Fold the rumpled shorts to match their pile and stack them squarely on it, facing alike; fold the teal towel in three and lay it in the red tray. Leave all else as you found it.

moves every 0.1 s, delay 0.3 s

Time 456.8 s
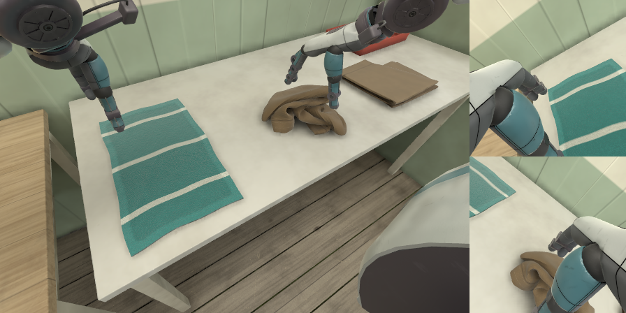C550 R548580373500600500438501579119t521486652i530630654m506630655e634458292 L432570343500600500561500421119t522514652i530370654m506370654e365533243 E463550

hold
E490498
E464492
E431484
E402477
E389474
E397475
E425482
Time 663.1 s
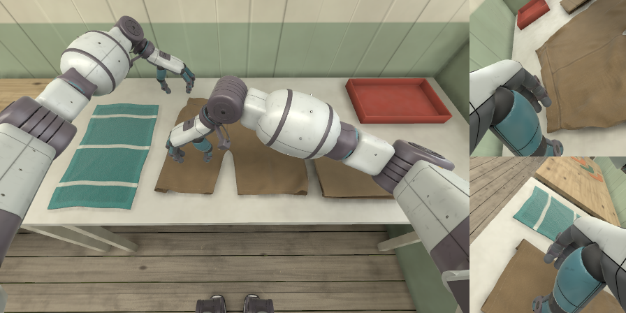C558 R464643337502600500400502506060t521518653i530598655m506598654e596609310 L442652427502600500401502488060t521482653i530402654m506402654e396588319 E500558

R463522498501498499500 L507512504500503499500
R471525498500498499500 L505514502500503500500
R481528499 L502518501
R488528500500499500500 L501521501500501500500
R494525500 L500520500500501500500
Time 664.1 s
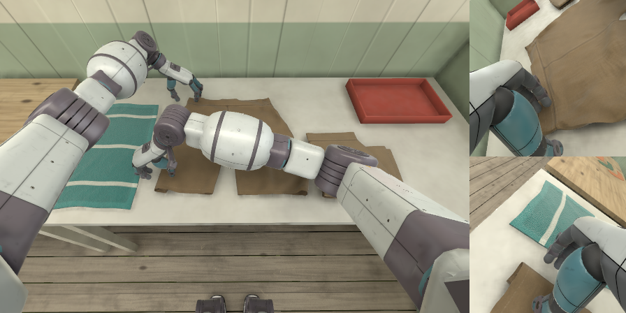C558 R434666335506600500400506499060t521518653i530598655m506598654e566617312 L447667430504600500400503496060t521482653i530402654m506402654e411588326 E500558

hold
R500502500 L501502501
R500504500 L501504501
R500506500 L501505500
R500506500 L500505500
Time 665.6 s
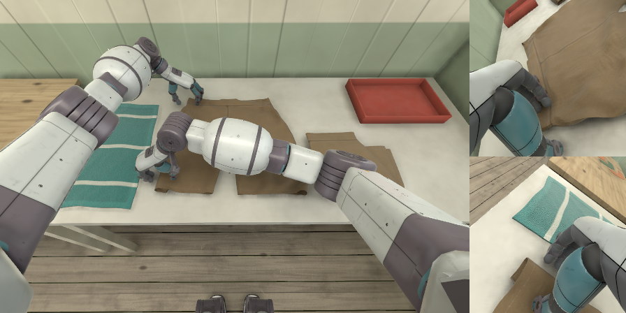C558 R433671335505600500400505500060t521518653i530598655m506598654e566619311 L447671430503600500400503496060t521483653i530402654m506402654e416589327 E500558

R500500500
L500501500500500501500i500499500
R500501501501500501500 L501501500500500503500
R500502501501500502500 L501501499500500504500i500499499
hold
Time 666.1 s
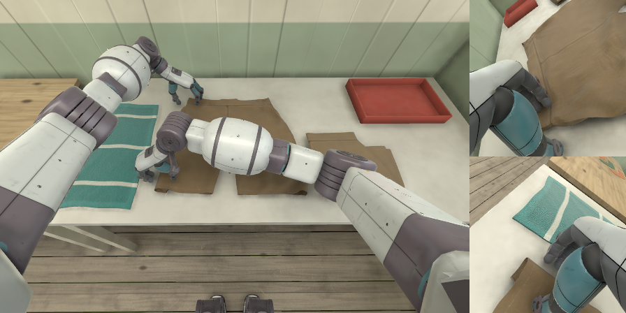C558 R434671335505600500400505500060t521518653i530598655m506598654e566619311 L447671430503600500400503496061t521483654i530402655m505402655e415589327 E500558

L500502500500500502500
Lm501500500
hold
hold
R500501500
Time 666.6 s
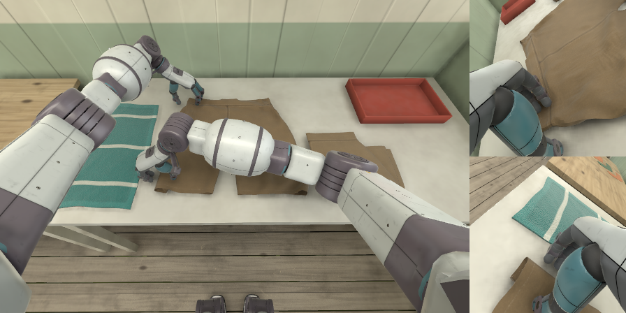C558 R433671335503600501400503500060t521518653i530598655m506598654e567620310 L447671430500600500400500496061t521483654i530402654m505402655e414589326 E500558

R500502500 Li500500501m500499500
hold
R501502500t500502500i500498500m500498500 Lt500498499i500502500m500502500
R502502500t500503500m500499500 L501502500t500496499m500501500
R503502500t501510499i500493499m500497499 Lt500499500i500501500
R503502501t501522497i500485498m500493499 L502502500t500498500i500503500m500503500
R503502501t502522496i500484497m500492498 L502502500t500496500i500505500m500504500
R503501501t502527493i500481496m500489498 L502502500i500505500m500504500
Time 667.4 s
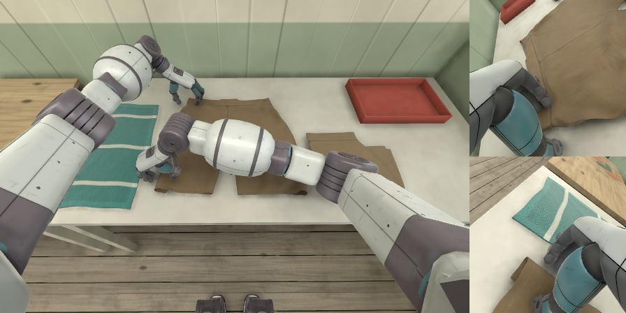C558 R434671335503600501400503500058t521519653i530598655m506597654e567620310 L448671430499600500400499496058t521481653i530403654m506403654e414589326 E500558

R503501500t501515496i500489498m500491499 L502502500t500496500i500504500m500504500
R502501500t500508499m500493500 Lt500496500i500504500m500504500
R502502500t500500502i500498501m500496501 L501502500i500504500m500504500
R502502500t500497502i500500501 L501502500t500496500i500504500m500504500
R503502500t500496502i500500501m500498500 L502502500t500496500i500504500m500504500
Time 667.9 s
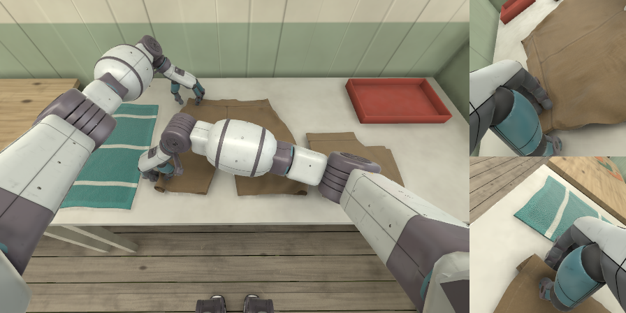C558 R435671335503600501400503500012t523548647i530575651m506585652e569620310 L449671430499600500400499496048t521476653i530408654m506408654e414589326 E500558

Rt500495502i500501501m500498500 L502502500t500496500i500504500m500504500
R503502501i500500501 L502502500t500496500i500504500m500504500
R503502501 L502502501t500496500i500504500m500504500
R503502500t500502500i500496500m500497500 L502502501t500496500i500504500m500504500
R503502500t501510497i500491497m500495499 L502503500t500496500i500504500m500504500
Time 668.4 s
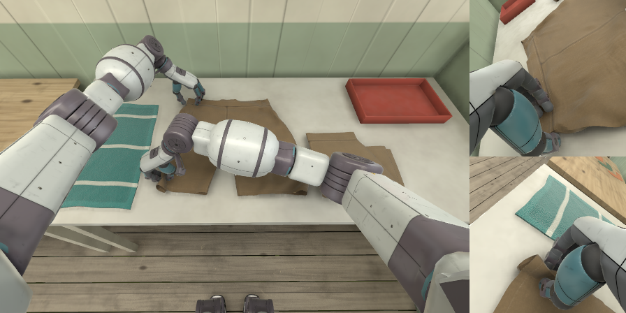C558 R436672335503600501400503500012t523546650i530576653m506581653e570620309 L450671430499600500400499496037t522471653i530414654m506414654e415590326 E500558

R504503500t502517494i500487496m500492498 L502503500t500496500i500504500m500504500
R503502501t502520493i500485495m500492498 Lt500496500i500504501m500504501
R503502501t502522491i499484494m500492497 L501503500t500496500i500504501m500504501
R503502501t502523490i499482493m501492497 L502503501t500495500i500505500m500504500
R503503500t502524490i499481493 L502503501t499495500i500507500m500506500
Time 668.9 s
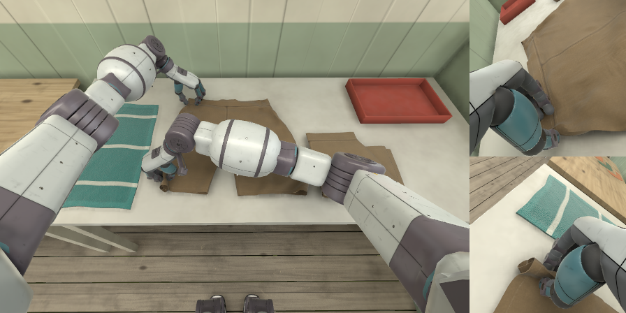C558 R438672335503600501400503500006t523548650i530573653m506576652e571620309 L451671430499600500400499496026t522466653i530420654m506420654e415590327 E500558

R503503500m501492498 L501503500t499495500i500506500m500505500
R503502501t503525489i500480492 L501503500t500495500i500506500m500505500
R504503501i500479492m500491497 L501503500t500494500i500507500m500506500
Rt503526489 L501503501t500494500i500507500m500506500
R502502500t502526489i499479492 Lt500493499i500508499m500506499
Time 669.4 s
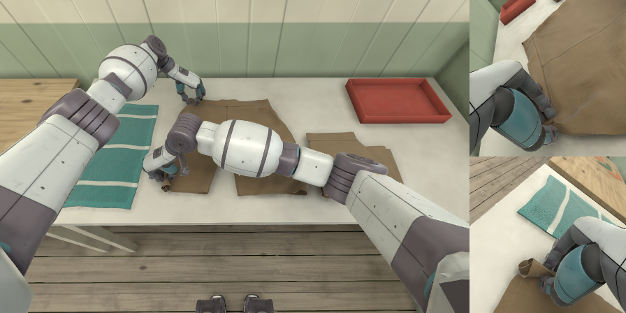C558 R439672335503600501400503500003t523550650i529573653m507573652e572620309 L453671430499600500400499496013t521460654i529427655m506426655e416590327 E500558

Rm500491496 Lt500492499i500508498m500506499
R501503501t502527488i499478491m500490496 L499503500t500497499i500505499m500506500
Lm500506500
Lt501486496i500510497m500504498
Ri498478491 Lt503471490i499518492m501507495
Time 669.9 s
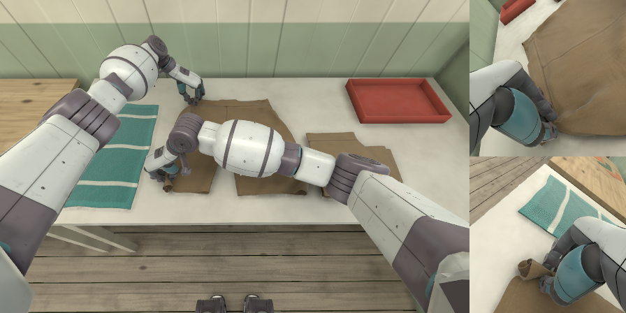C558 R440671335503600501400503500003t523550651i530573654m506573653e573620309 L453671430499600500400499496003t521457654i530433656m506433655e416590327 E500558

Rt502528488 Lt505459483i498525488m501511493
Lt505458481i498527487
Ri497478491m501490496 Lm501511494
Rt502528487i497477491 Lt504459482
hold
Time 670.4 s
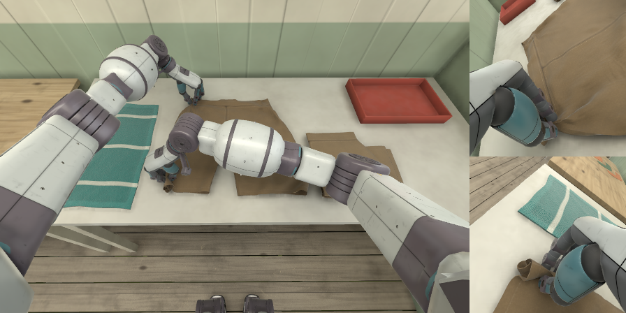C558 R440671335503600501400503500003t524549651i532572654m506572653e573620309 L453671430499600500400499496000t522456654i530435655m506437654e416590327 E500558

hold
Rt503529487i500476490m500489495
R501502501 L500502501
R501499501 L500499501
R502494501500500500500m501490496 L500496501
R502487501500500501500 L501491500500499500500
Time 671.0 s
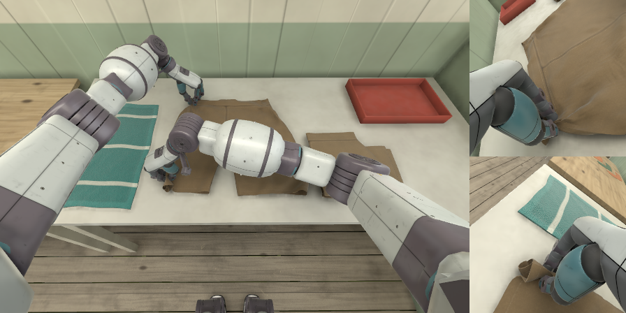C558 R440671335503600501400503500002t522549651i528573654m506571653e573620309 L453671430499600500400499496000t522455654i531435656m506438654e416590327 E500558

R503481500500500502500 L503486500
R505477500499500502500 L504483500
R507476500499500502500i504476490 L504482500
R508476500499499502500 L506482500500500501500
R509477500500499502500 L507483500499499501500
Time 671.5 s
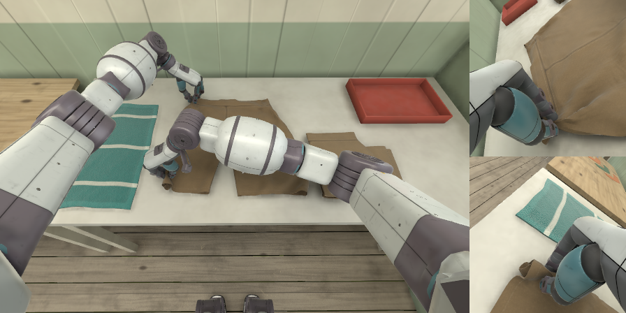C558 R441666335502600501400502499002t521549651i525572654m505570654e575618309 L454667430499600500400499495000t522455654i531435656m506438654e413590325 E500558

R510477500500500502500m501490495 L508483500
R512478500500500502500 L508484500
R514479499499500502500 L511484499
R516479499499500503500 L512485499500500501500
R518481500 L513485500
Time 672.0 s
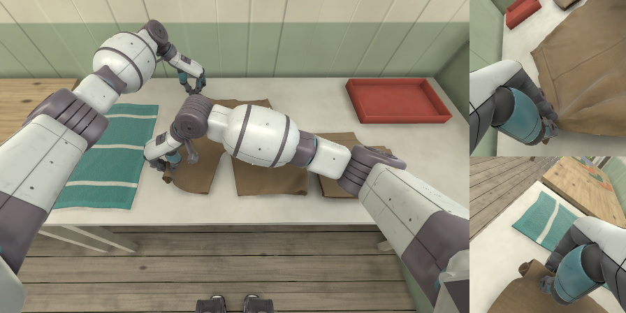C558 R445654335498600500400498499002t521549651i526572654m505570654e581615311 L457657430498600500400498494000t522455654i531435656m506438654e410588325 E500558

R519482500500500502500 L514487500
R520483500500500502500 L515488500500499500500
R520484500499500502500 L515489499e501495503
R520485499499500502500 L516488499e502494503
R522485500500500502500 L516488500e504495504
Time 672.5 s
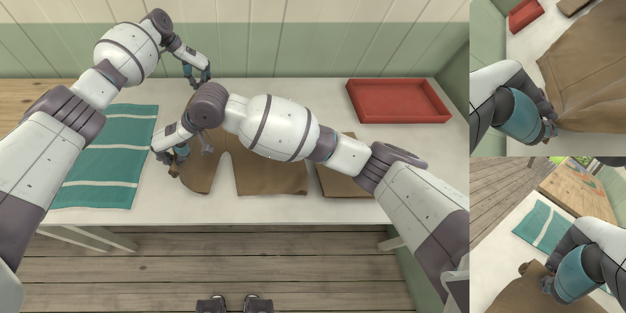C558 R453643335494600500400494499002t521549651i526572654m505570654e590612310 L463649430497600500400497494000t522455654i531435656m506438654e410587326 E500558

R523487499500500502500 L518491500
R524489500500500502500 L519492500500500501500
R524489501500500502500 L519491500
R524491499499500502500 L519493500
R525493499499500502500 L518496499499499500500
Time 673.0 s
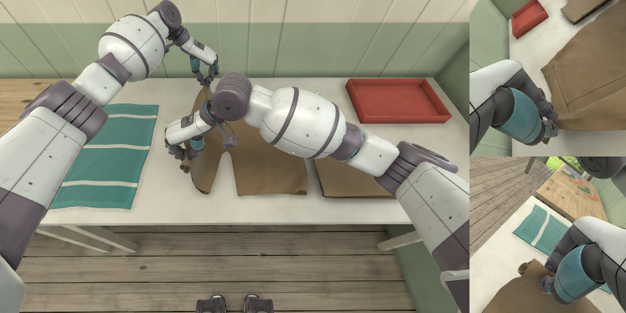C558 R464635335490600500401490499002t521549651i526572654m505570654e601608307 L471644430497600500400497494000t522455654i531435656m506438654e412585328 E500558

R526494499 L519495500
R526494500500500502500 L520495500500499501500
R526494500500500502500 L520496500
R526496500500500502500 L519497500
R526498500500500502500e525490486 L520497500
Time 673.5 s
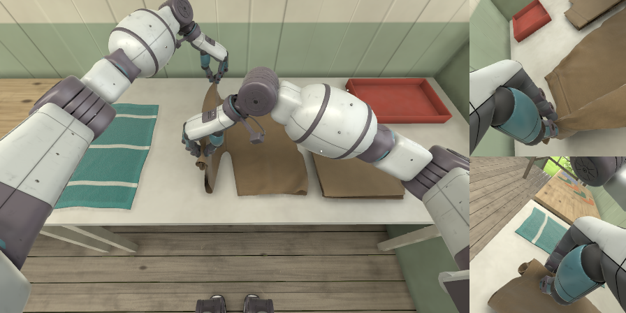C558 R477631335487599500401487499002t521549651i526572654m505570654e614605302 L481640430496600499400496493000t522455654i531435656m506438654e416584329 E500558

R526500500499500502500 L520499500
R526501499499500502500 L520501500
R526502500499500502500 L520501500500499501500
R526503500500500502500 L520502499
R527503500500500502500 L519503499
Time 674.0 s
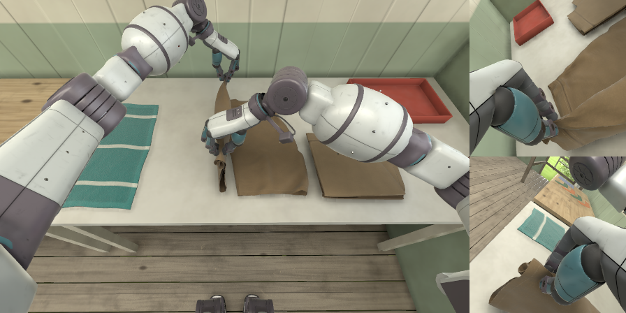C558 R490628335483598500402483499002t521549651i526572654m505570654e627600294 L492639430495600499400495492000t522455654i531435656m506438654e422583331 E500558

R527505499500500502500 L519504500e512497503
R526505500500500502500 L520504500
R525506500500500502500 L519505500
R525508500499500502500 L519507499500500501500
R525510500499500502500 L519508499
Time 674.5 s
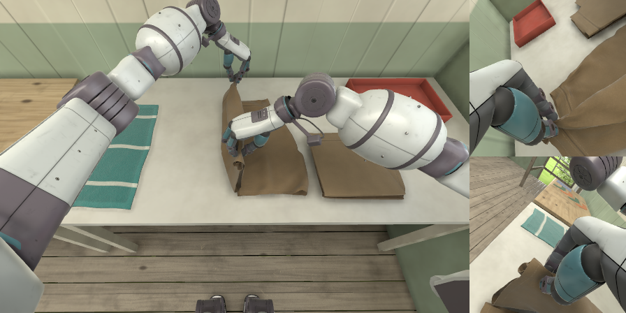C558 R504630335479598500402479499002t521549651i526572654m505570654e638597284 L502640430494600499401494491000t522455654i531435656m506438654e429583333 E500558

R524512499500500502500 L518508500
R523514499500500502500 L517510500500499501500
R522514500500500502500 L516512500
R521515500500500502500 L516511500
R520516499500500502500 L515512500
